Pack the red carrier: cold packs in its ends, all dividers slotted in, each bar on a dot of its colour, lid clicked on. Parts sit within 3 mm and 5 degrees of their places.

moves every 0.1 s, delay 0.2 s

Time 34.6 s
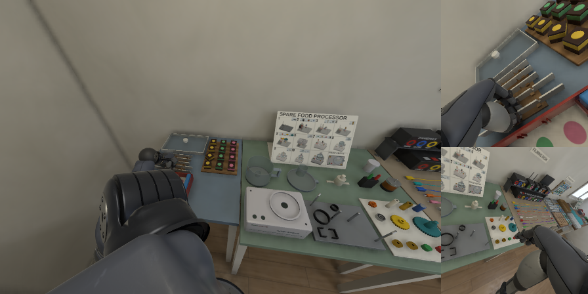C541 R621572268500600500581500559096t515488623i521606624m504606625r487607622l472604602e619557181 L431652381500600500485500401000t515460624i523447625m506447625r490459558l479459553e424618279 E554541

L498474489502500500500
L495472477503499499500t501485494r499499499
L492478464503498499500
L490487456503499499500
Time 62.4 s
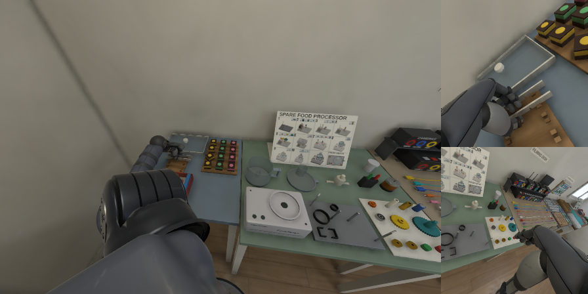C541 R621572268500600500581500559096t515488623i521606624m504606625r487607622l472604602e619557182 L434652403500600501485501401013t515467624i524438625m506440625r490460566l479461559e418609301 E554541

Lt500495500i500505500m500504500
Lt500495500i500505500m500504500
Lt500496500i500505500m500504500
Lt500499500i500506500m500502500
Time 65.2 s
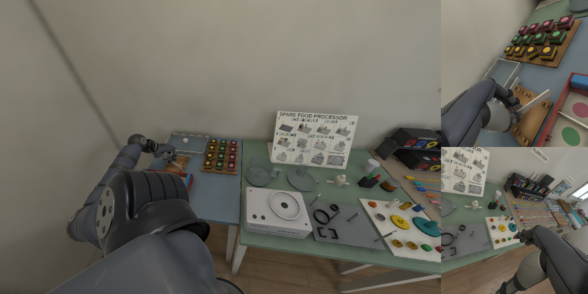C541 R621572268500600500581500559096t515488623i521606624m504606625r487607622l472604602e619557181 L431641383503600502434504425000t515459624i524446625m506446625r490458556l478458551e408602287 E554541

L495499477500517499500
L495499476500517499500
L496498475500517499500
L495498473500516500500
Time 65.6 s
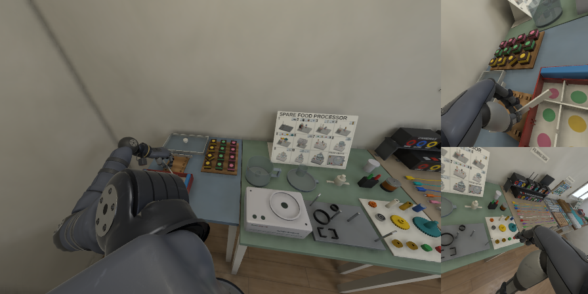C541 R621572268500600500581500559096t515488623i521606624m504606625r487607622l472604602e619557181 L429641373505600502418505442000t515459624i524446625m506446625r490458556l478458551e406601284 E554541

L494498471500516500500
L494499471500516499500
L495500474500517499500
L496501479500517499500
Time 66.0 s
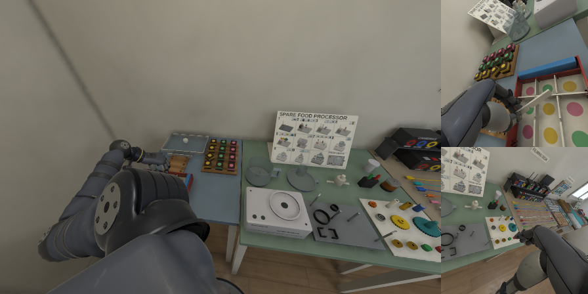C541 R621572268500600500581500559096t515488623i521606624m504606625r487607622l472604602e619557181 L427640360506600501406506467000t515459624i524446625m506446625r490458556l478458551e403598277 E554541

L497503484500516499500
L498504490500513499500
L499504494500509499500
L499502497500505500500
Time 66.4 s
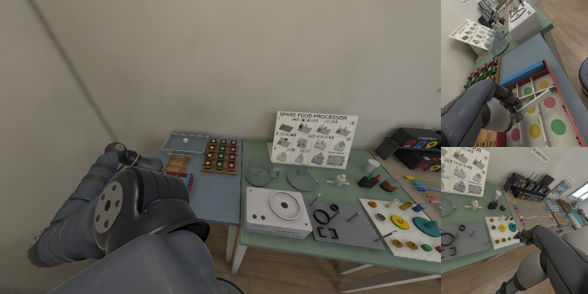C541 R621572268500600500581500559096t515488623i521606624m504606625r487607622l472604602e619557181 L425641352507600501401507489000t515459624i524446625m506446625r490458556l478458551e402597275 E554541

hold
hold
L501504502500501501500
L502507503500502502500
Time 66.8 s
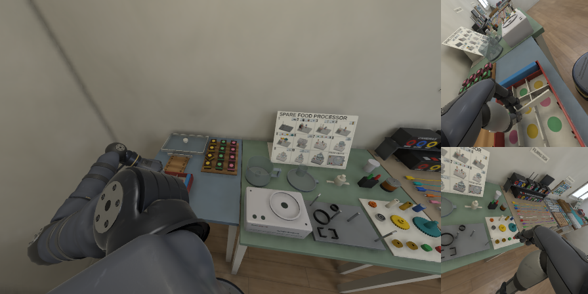C541 R621572268500600500581500559096t515488623i521606624m504606625r487607622l472604602e619557181 L425642351508600500400508495000t515459624i524446625m506446625r490458556l478458551e402596276 E554541

L502508502500502502500t501485495i499507498m499508496r500499500
L501508500500502501500
L500505501500506500500
L500502501500510500500
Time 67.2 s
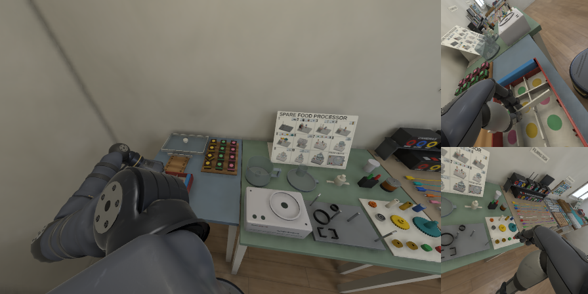C541 R621572268500600500581500559096t515488623i521606624m504606625r487607622l472604602e619557182 L426645352505600500400505499000t515459624i524446626m506447625r490457556l478458551e402597278 E554541

L500500501500511500500
L500500501500509500500
L500500501500505500500
hold
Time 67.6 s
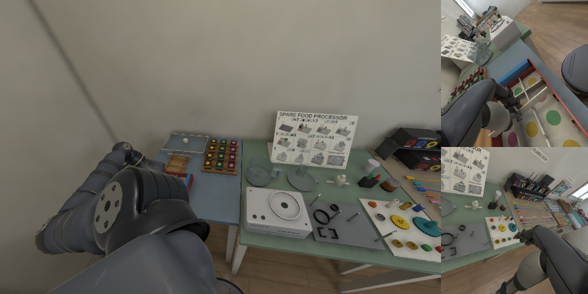C541 R621572268500600500581500559096t515488623i521606624m504606625r487607622l472604602e619557181 L426645352505600499401505513000t516459624i525445626m506447624r490457556l478458551e402595282 E554541

hold
L500499500501500498500
L500499499501502496500t499485494i497509496m500506497
L500499499500508497500
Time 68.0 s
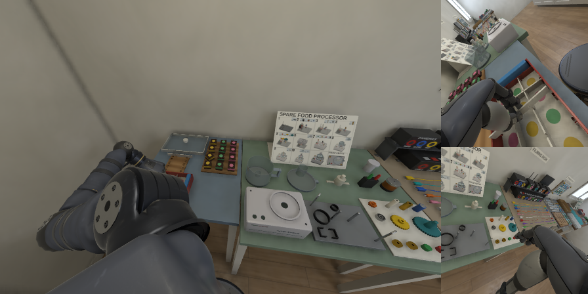C541 R621572268500600500581500559096t515488623i521606624m504606625r487607622l472604602e619557182 L426645352506600499401506515000t516459624i525445626m506448624r490457556l478458551e401595283 E554541

L500500500500513499500
L500500500500510500500
hold
hold
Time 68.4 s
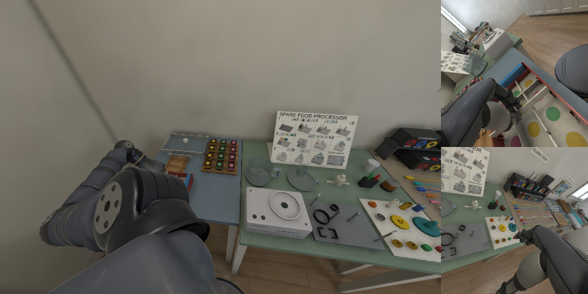C541 R621572268500600500581500559096t515488623i521606624m504606625r487607622l472604602e619557181 L426645352509600499404509527000t515459624i523445626m506447624r490457556l478458551e401595285 E554541

hold
L500500500501500502500
L500500500501499503500
L500499499501497502500
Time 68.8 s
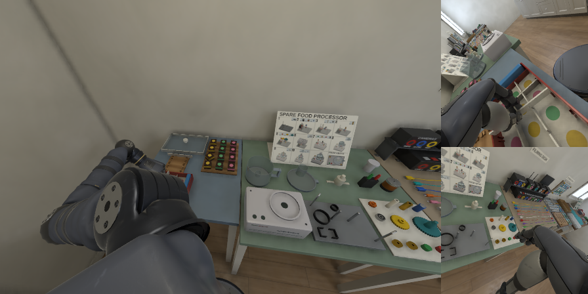C541 R621572268500600500581500559096t515488623i521606624m504606625r487607622l472604602e619557181 L426645352508600499404508529000t515459624i523446625m506447625r490457556l478458551e401594286 E554541

L500499499500495501500
L500500500500496500500
hold
L500500500
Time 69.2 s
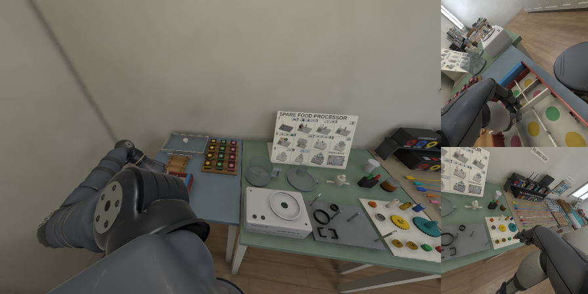C541 R621572268500600500581500559096t515488623i521606624m504606625r487607622l472604602e619557181 L426645352506600500403506524000t515459624i523446625m506447625r490457556l478458551e401594284 E554541

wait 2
L500501499502500500500
L500501499503500501500
L500500499502497501500e498499493
L500500499501494500500
